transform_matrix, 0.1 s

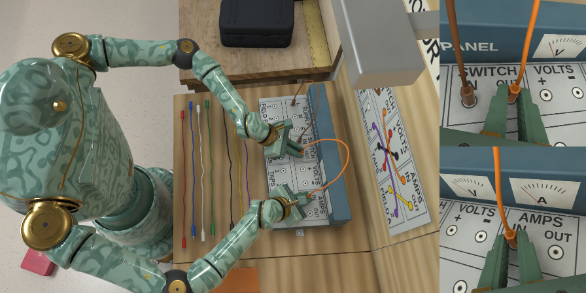R 709 -145 73, 70 33 -63, 41 -91 -2, 12. L 709 7 74, 75 -22 -63, -28 -96 0, 12. Base. Camera 513 -391 1109, -5 39 -92, 100 -6 -8
right matrix: 0.582 0.408 0.704 0.709 0.246 -0.913 0.326 -0.145 0.775 -0.016 -0.632 0.073; gripper: 0.012
left matrix: 0.600 -0.284 0.748 0.709 -0.178 -0.959 -0.222 0.007 0.780 0.000 -0.625 0.074; gripper: 0.012
base: 0.000 0.000 0.000

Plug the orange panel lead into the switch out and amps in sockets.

right matrix: 0.603 0.407 0.686 0.709 0.255 -0.913 0.318 -0.146 0.756 -0.017 -0.655 0.072; gripper: 0.000
left matrix: 0.621 -0.285 0.730 0.710 -0.184 -0.958 -0.218 0.006 0.762 0.002 -0.648 0.074; gripper: 0.000
